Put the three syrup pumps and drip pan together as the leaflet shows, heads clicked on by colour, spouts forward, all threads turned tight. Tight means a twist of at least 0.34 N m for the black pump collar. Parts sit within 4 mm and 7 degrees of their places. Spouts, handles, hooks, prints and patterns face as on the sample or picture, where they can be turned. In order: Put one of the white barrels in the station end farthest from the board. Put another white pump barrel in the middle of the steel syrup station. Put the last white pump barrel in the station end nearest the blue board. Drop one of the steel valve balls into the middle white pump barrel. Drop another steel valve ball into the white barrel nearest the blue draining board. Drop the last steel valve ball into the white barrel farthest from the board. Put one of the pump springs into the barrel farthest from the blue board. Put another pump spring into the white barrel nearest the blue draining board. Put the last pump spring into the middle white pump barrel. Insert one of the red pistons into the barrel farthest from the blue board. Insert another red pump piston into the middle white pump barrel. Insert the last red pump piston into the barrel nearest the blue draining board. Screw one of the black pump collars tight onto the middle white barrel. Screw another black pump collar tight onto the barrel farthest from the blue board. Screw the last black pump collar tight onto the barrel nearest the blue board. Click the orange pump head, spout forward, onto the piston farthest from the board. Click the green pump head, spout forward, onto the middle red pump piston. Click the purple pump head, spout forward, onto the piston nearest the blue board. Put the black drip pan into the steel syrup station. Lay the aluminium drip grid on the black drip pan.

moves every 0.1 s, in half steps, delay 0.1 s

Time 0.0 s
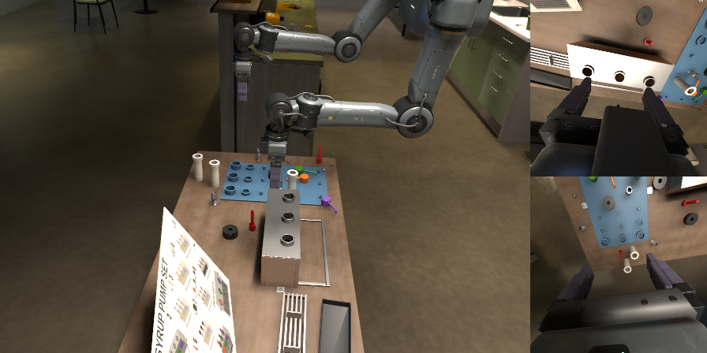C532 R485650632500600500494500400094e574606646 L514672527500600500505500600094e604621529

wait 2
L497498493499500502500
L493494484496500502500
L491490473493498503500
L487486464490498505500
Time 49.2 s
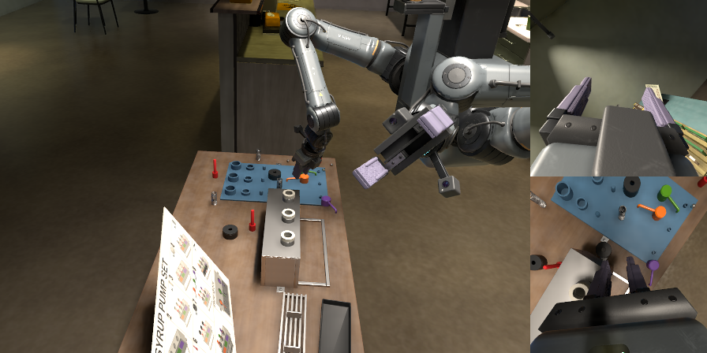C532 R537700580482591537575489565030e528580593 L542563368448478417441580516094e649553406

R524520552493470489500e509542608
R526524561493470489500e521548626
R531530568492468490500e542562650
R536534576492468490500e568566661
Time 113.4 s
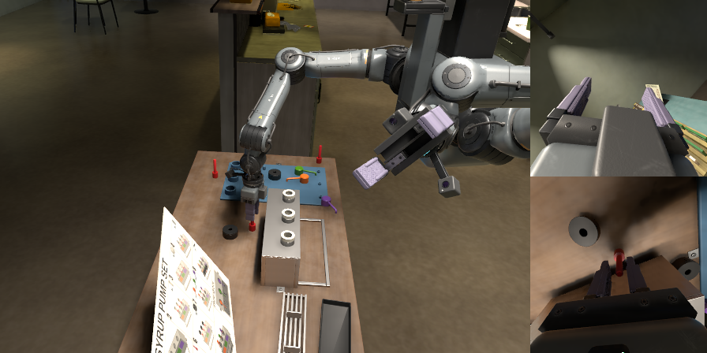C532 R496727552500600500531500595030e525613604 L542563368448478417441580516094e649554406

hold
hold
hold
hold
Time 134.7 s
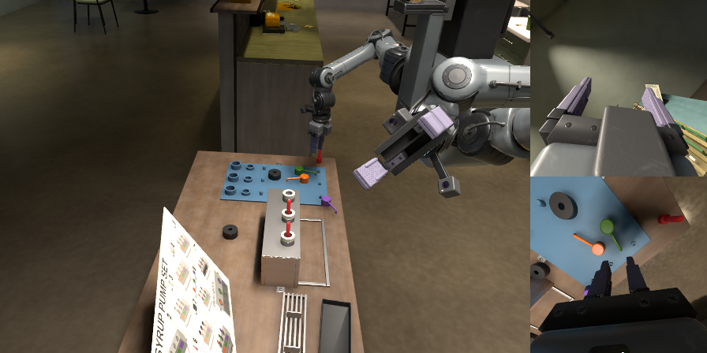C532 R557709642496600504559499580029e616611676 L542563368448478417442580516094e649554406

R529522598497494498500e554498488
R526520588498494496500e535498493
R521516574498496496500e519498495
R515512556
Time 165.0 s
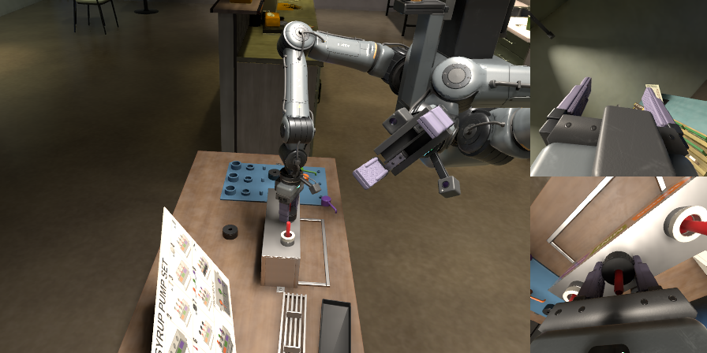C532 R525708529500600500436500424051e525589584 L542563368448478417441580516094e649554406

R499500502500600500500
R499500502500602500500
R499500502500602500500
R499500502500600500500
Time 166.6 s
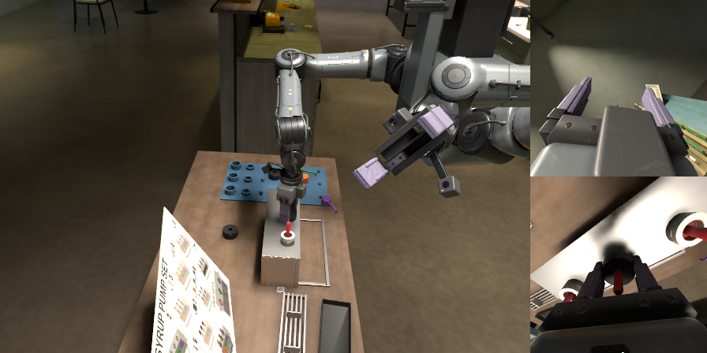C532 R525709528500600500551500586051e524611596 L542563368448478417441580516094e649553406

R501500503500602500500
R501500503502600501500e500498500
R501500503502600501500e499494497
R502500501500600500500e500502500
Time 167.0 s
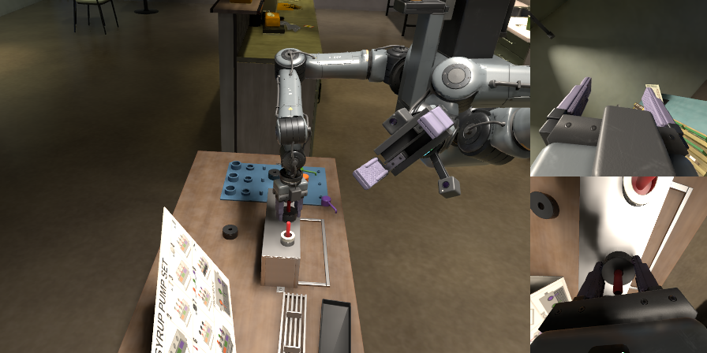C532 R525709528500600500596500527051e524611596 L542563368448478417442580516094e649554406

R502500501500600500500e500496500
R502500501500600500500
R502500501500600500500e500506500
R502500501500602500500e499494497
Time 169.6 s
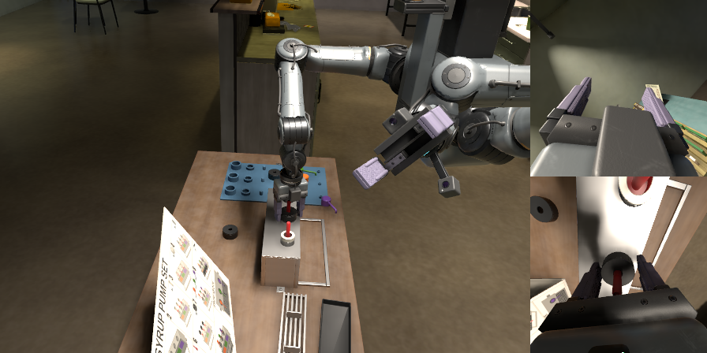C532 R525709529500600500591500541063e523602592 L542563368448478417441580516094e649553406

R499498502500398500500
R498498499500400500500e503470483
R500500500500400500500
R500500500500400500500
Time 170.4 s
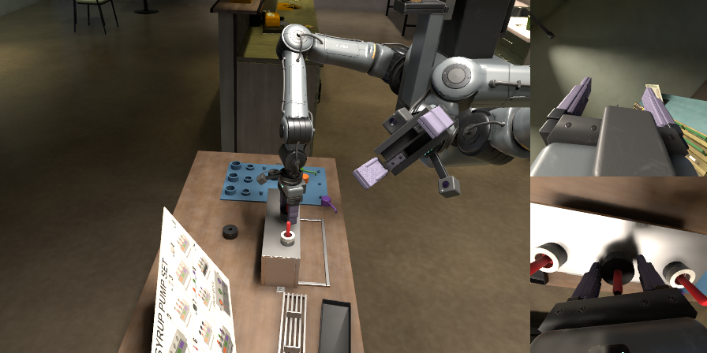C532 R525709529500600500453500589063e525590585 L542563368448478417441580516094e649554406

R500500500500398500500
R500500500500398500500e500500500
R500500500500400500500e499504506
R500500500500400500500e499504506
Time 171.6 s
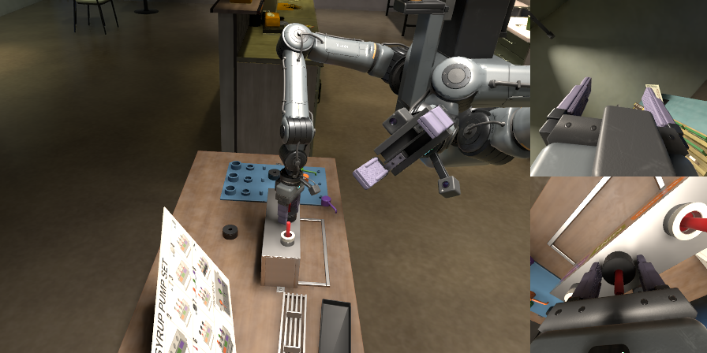C532 R525709529499600500465500406063e526587583 L542563368448478417441580516094e649553406

hold
hold
hold
R500500500500500500481
hold
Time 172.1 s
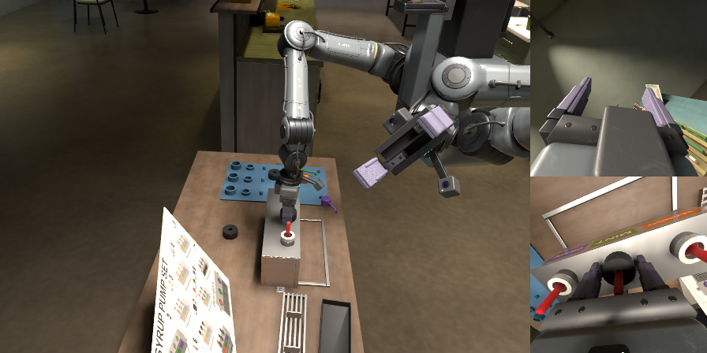C532 R525709529500600500482500402063e526587582 L542563368448478417441580516094e649553406

hold
hold
hold
hold
R500500500499524502500
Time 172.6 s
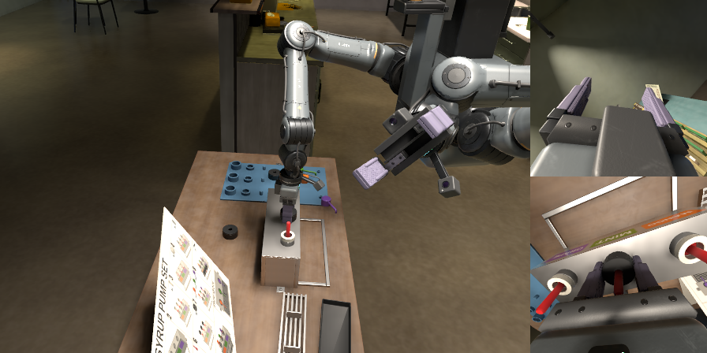C532 R525709528500600500482500402050e526587582 L542563368448478417441580516094e649553406

R499500502499564502500
R499500502499592502500
R499500502499600502500
R499500502499600502500
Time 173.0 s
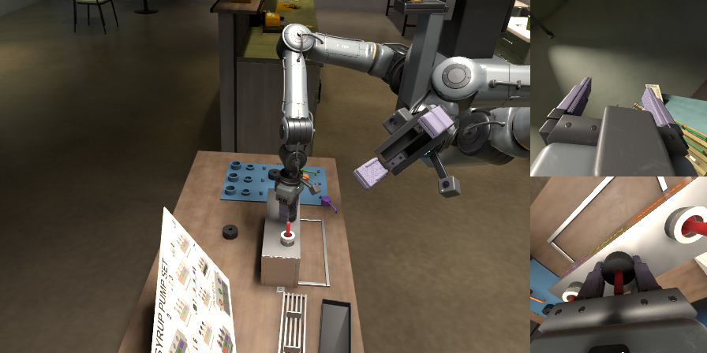C532 R525709528500600500443500418050e525590585 L542563368448478417441580516094e649553406

R499500502499600502500
R499500502499600502500e497522517
R499500502499602502500
R499500502501600503500
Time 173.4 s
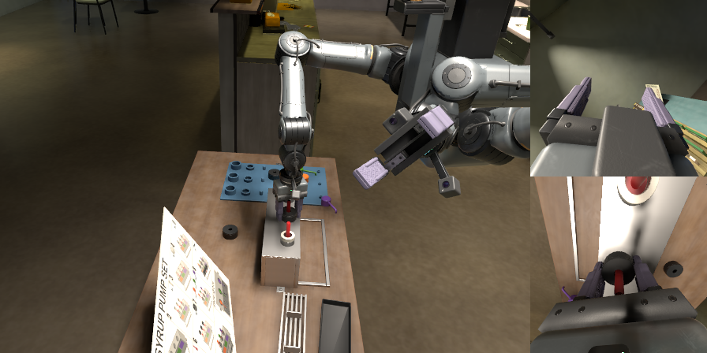C532 R525709528501600500402501480050e524596589 L542563368448478417441580516094e649554406

R499500502501600503500
R499500502502602501500
R501500503502600501500
R501500503502600501500e499520509
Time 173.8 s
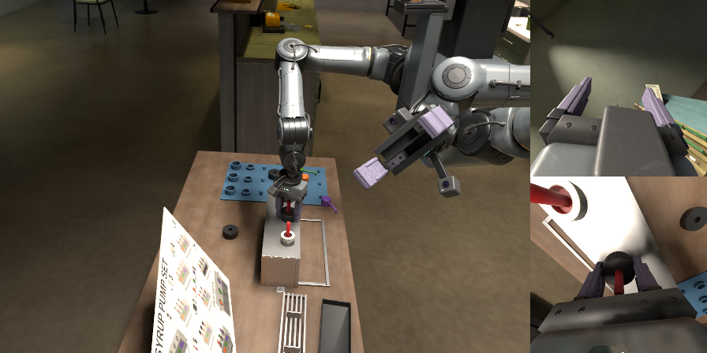C532 R525709528501600500416501554050e523603593 L542563368448478417441580516094e649554406

R501500503502600501500
R501500503502602501500
R501500503502602501500
R501500503502600501500
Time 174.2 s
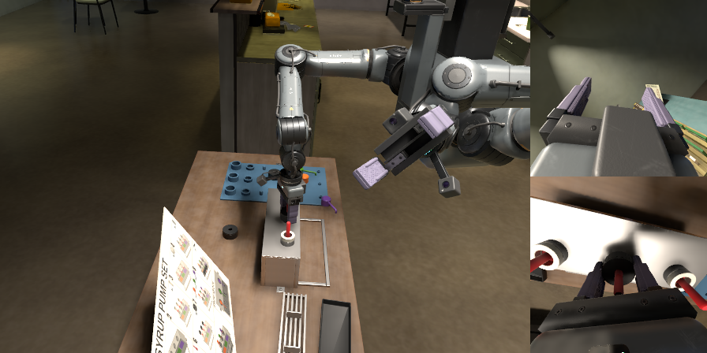C532 R525709528500600499476501597050e523608595 L542563368448478417441580516094e649554406

R501500503503600499500e501514498
R501500503503602499500e499494490
R502500501503600499500
R502500501503600499500e500502500
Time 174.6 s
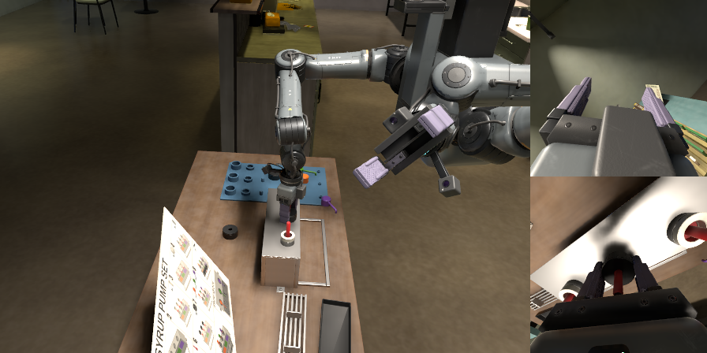C532 R525709528500600499551501586050e524611596 L542563368448478417441579516094e649553406

R502500501501602498500e499490494
R502500501501600498500
R502500501501600498500e500498493
R502500501501602498500e500496493
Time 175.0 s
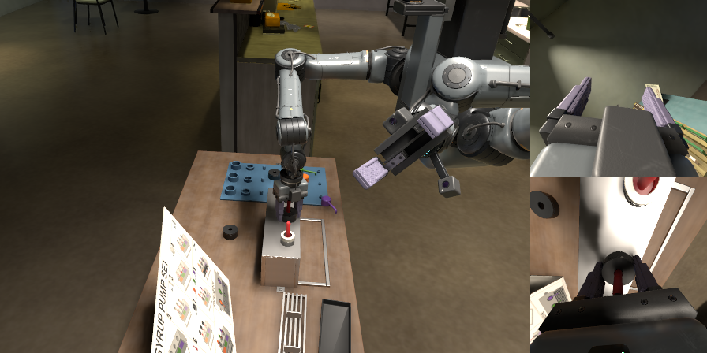C532 R525709529499600499596501527050e524612596 L542563368448478417441580516094e649554407

R502500501501602498500
R502500501501602498500e499500497
R500500500498606499504
R499500497499610502500e501512503
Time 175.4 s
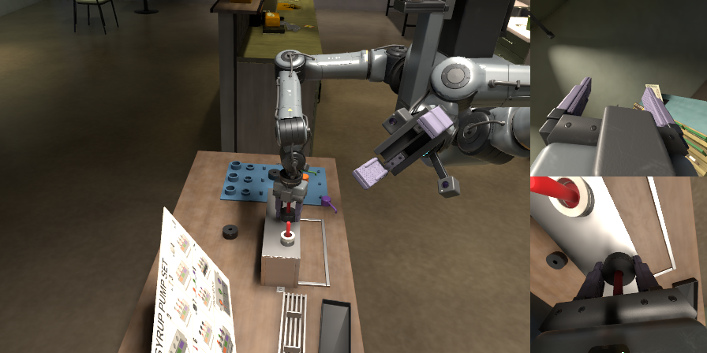C532 R525709529500600500585500448052e524612596 L542563368448478417441580516094e649554406

R500500500500610500500
R498500499500586500500
R498500499500544500500
hold
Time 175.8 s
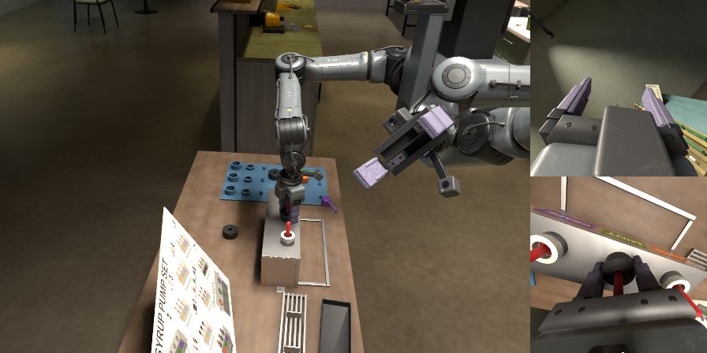C532 R525709529500600500537500407052e524615597 L542563368448478417441580516094e649554407

hold
hold
hold
R500500500500506500514
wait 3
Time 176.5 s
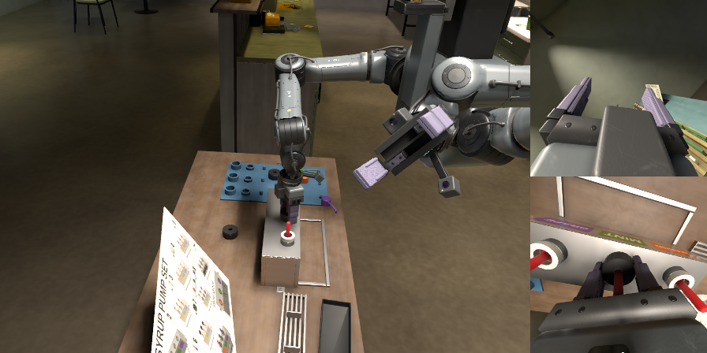C532 R525709529500600500535500406051e524615597 L542563368448478417441580516094e649554407

hold
hold
R500496500
R500488500
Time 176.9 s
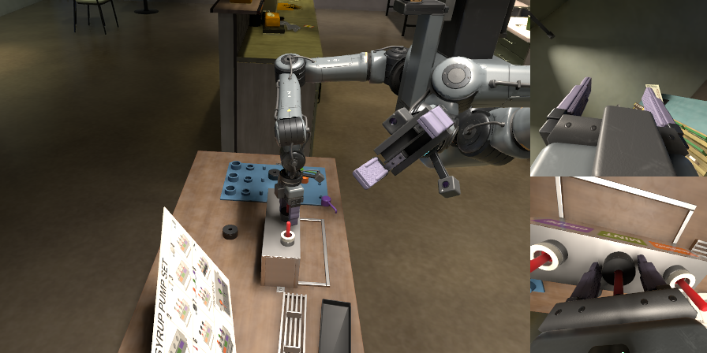C532 R525709529500600500534500406065e524615597 L542563368448478417441580516094e649554407

R500470500e498468503
R497452501e497442498
R493436503500500500507e499428502
R487428502500498500500e502424504 Le499500494
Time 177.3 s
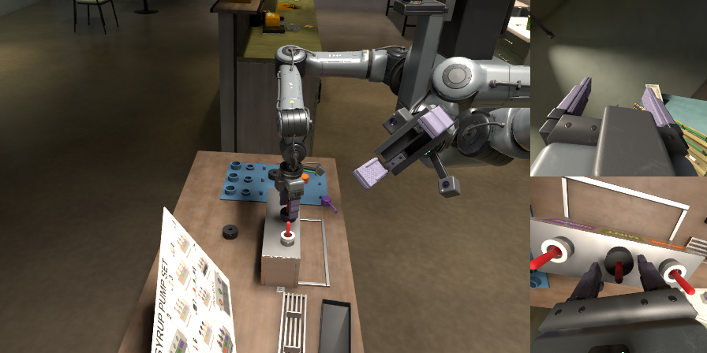C532 R525701529500600500533500406065e524608597 L542563368448478417441580516094e649554407

R477436507500496500500e507428504
R467452512500492500500e509436508
R450476516500488500500e506462509
R437504522501484498500e502492508
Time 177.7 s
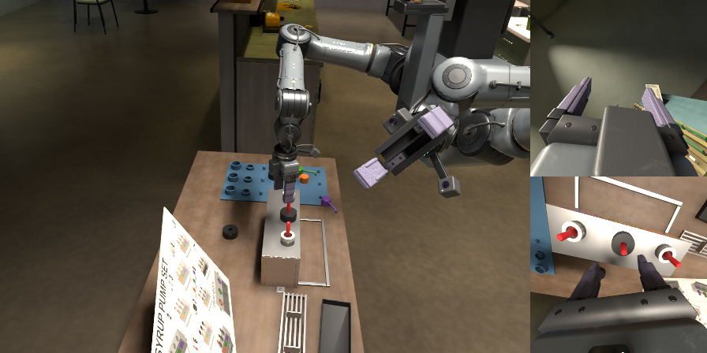C532 R517689531500600500539500408065e525591599 L542563368448478417441580516094e649554406

R430530523500482500500e499510506
R426550525500482500500e494534501
R429564524500482500500
R432572524500484500500
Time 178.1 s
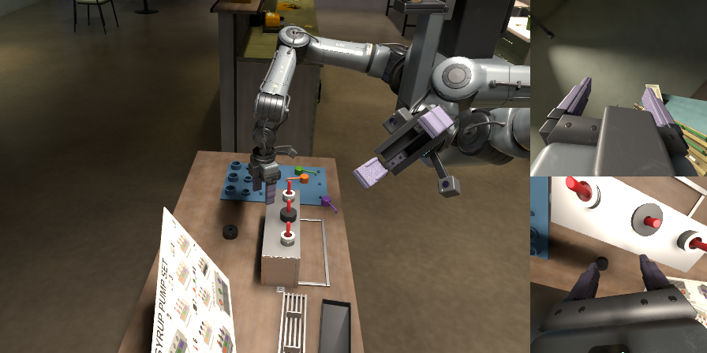C532 R501698536501600500551499414072e524597599 L542563368448478417441580516094e649554406

R435576521499484502500
R439578519501484503500
R445578518501486503500
R447578517500488500500
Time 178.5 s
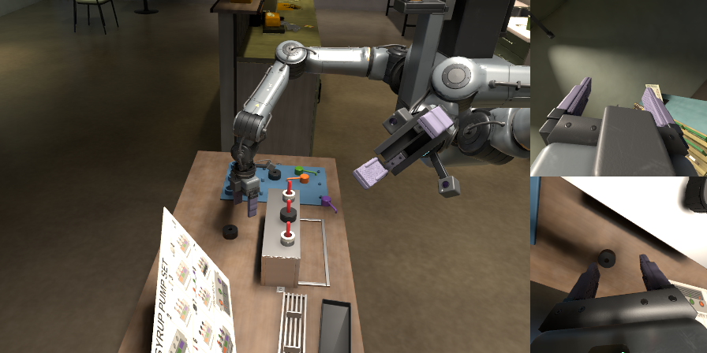C532 R489713540500600500560500420072e523605595 L542563368448478417441580516094e649554406

R453572516500490500500
R463558510499492502500
R474540508499494502500
R484526507
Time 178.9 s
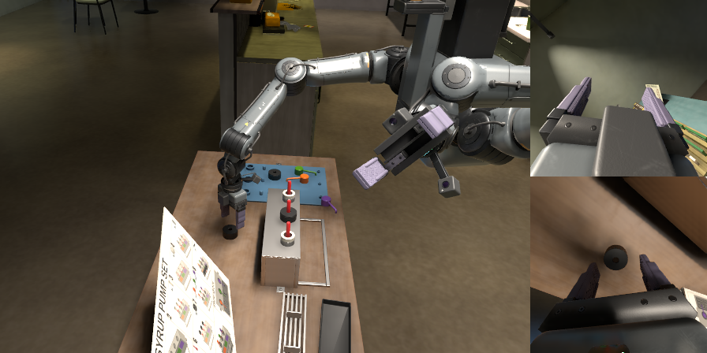C532 R480727543500600500566499425072e524616588 L542563368448478417441580516094e649554406

R492512502500498500500
R498504499500498500500
hold
R500500500
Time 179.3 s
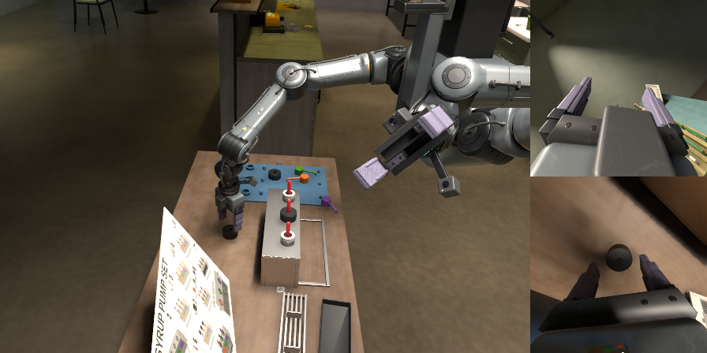C532 R478730544500600500567500426072e524619586 L542563368448478417441580516094e649554406

hold
hold
R500510500
R500522500
R501534498
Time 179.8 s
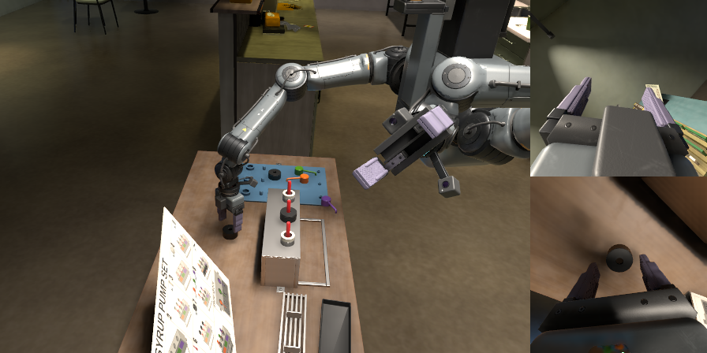C532 R478731544500600500567500426072e525620585 L542563368448478417441580516094e649554406

R501540498
R500536500
R500526500
R498512499
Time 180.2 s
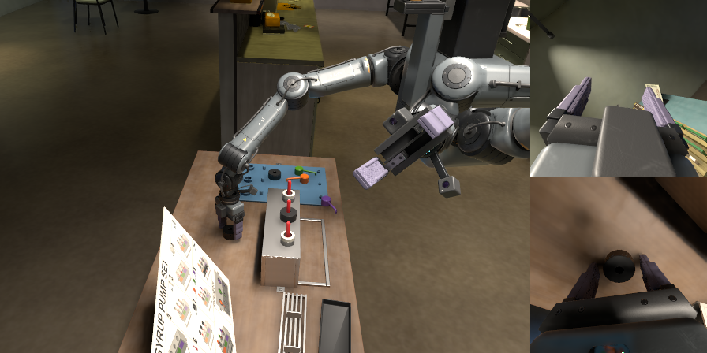C532 R478740544500600500567500426072e526627581 L542563368448478417441580516094e649554406

R500504500
hold
R500500500500500500474
hold
R500500500
hold
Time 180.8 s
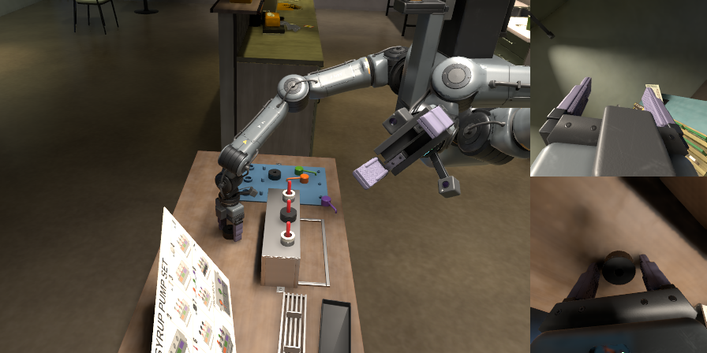C532 R478740544500600500567500426071e527627581 L542563368448478417441580516094e649554406

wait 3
R500500500500500500495
hold
hold
R500490500
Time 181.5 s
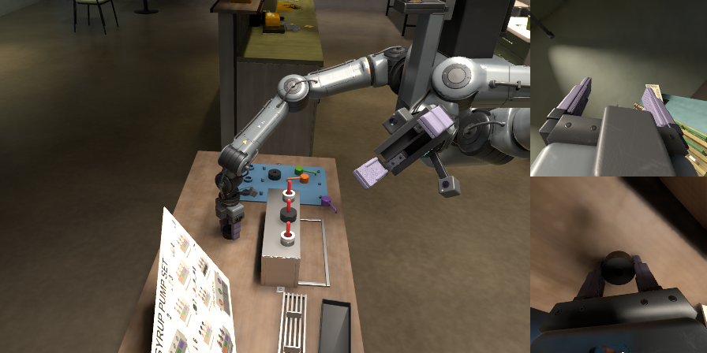C532 R478740544500600500567500426051e527627581 L542563368448478417441580516094e649554406

R500478500
R505460496
R512444488
R525428475
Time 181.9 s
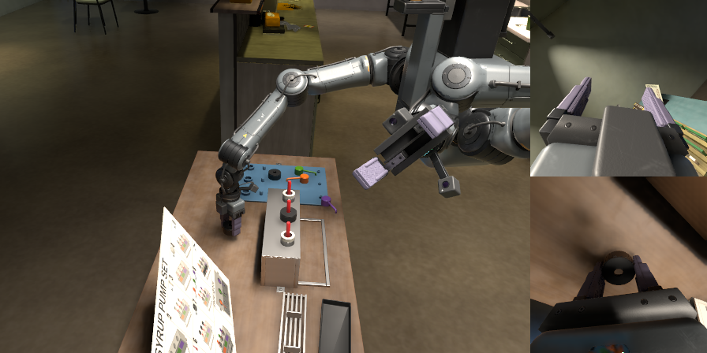C532 R479734543500600500567500426051e525623584 L542563368448478417441580516094e649554406

R539422463
R545420457
R549420455
R551422451e499448497
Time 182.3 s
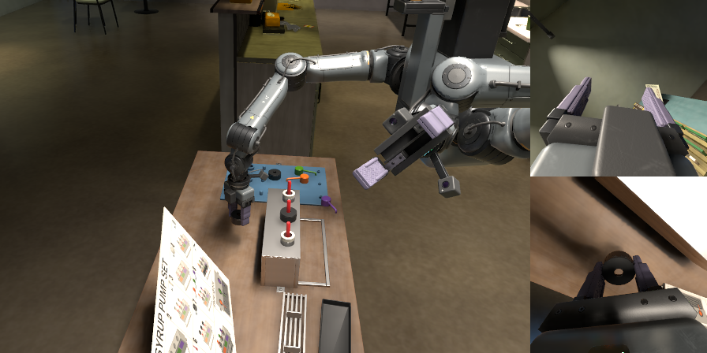C532 R489714534500600500567500426051e523610589 L542563368448478417441580516094e649554406

R552426450
R556430447
R558434447
R560440445e504464474
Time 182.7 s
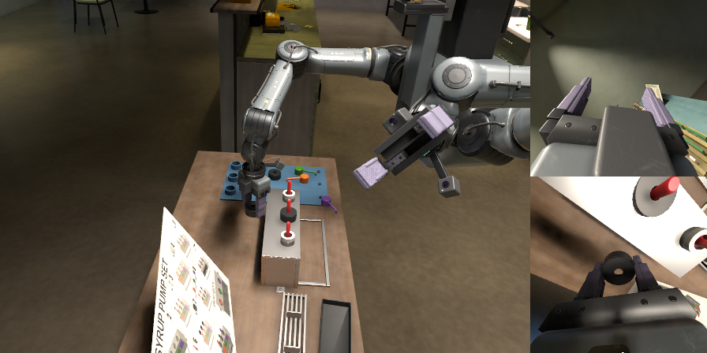C532 R500700524500600500567500426051e524602588 L542563368448478417441580516094e649554406

R557448446500500500500e508454460
R551460451e509460463
R540476461e507478469
R527490475e504496479
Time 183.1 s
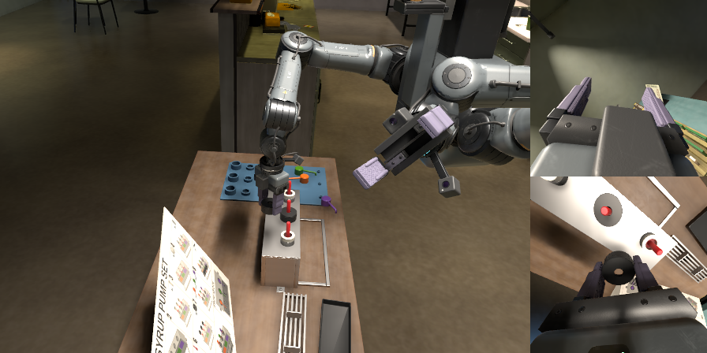C532 R512690512500600500567500426051e525593579 L542563368448478417441580516094e649554406

R516500486
hold
hold
R500500500
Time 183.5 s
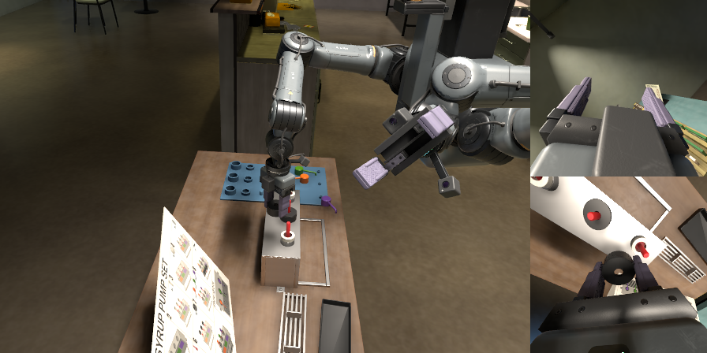C532 R514690510500600500567500426051e525593578 L542563368448478417441580516094e649554406

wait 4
R506500494
R513500487
R524502477
R530504469
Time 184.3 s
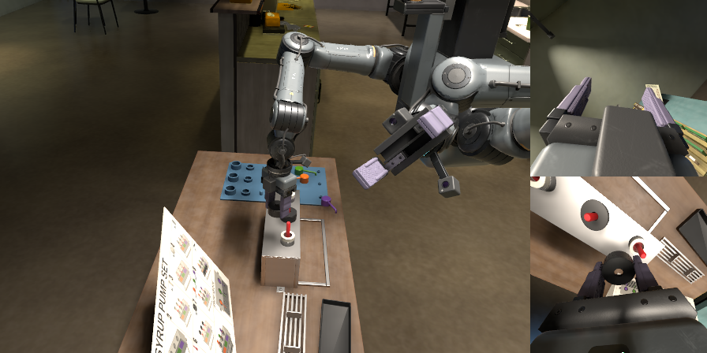C532 R516690508500600500567500426051e526594576 L542563368448478417441580516094e649554406

R533504469
R529506471
R519520481
R508532491
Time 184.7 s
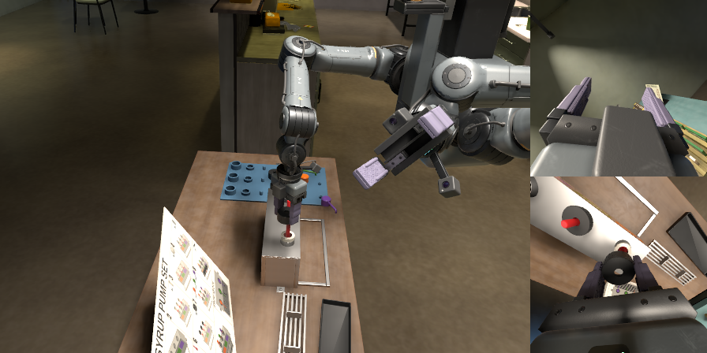C532 R523691502500600500567500426051e527595571 L542563368448478417441580516094e649554406

R503540499
R500542500e501520491
R502538501
R500528500
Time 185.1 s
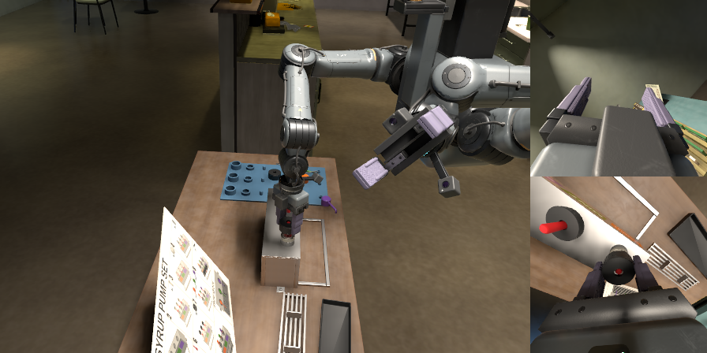C532 R524700501500600500567500426051e527601568 L542563368448478417441580516094e649554406

R499522502
R499516502
R500508500
hold
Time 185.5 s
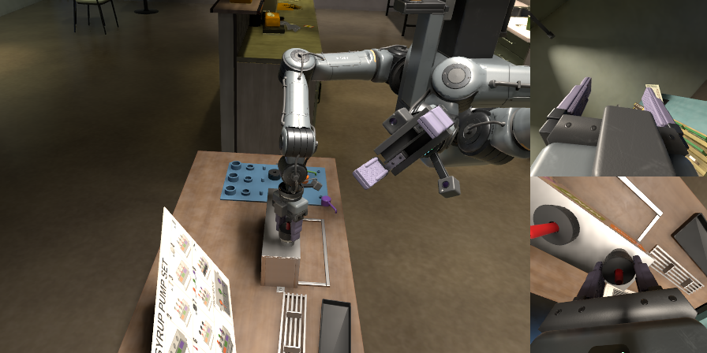C532 R524704501500600500567500426051e527603568 L542563368448478417441580516094e649554406

hold
hold
R500506500
R500510500
R503512499
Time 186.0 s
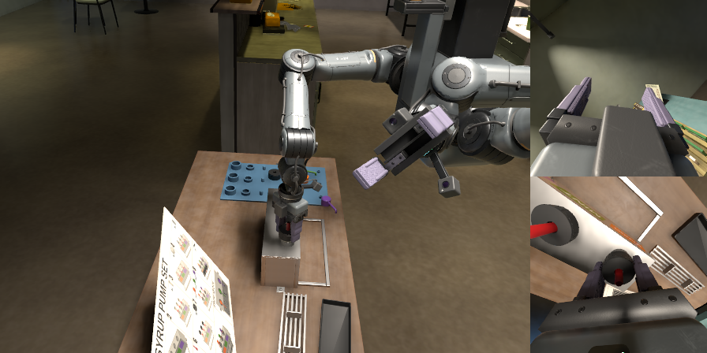C532 R524705501500600500567500426051e527604568 L542563368448478417441580516094e649554406

R500512500500502500500
R497506501500506500500
R497502501500510500500
R497502498500512500500
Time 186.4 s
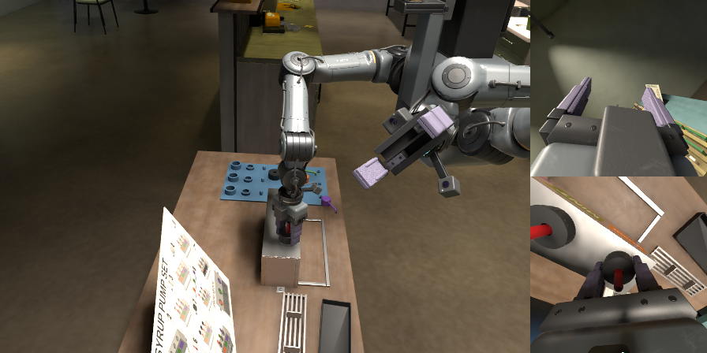C532 R524707501500600500565500424051e527605568 L542563368448478417441580516094e649554406

R498502496500514500500
R499502497500514500500
R501502498500512500500
R503502499500512500500
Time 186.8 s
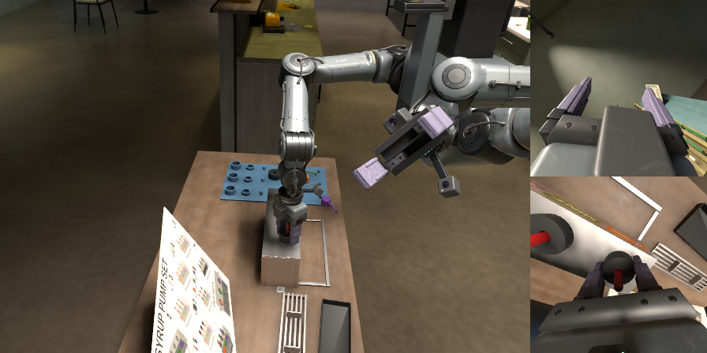C532 R524707501500600500557500418051e527607568 L542563368448478417441580516094e649554406

R503502499500512500500
R502502501500512500500
R501502503500514500500
R500502504502514501500
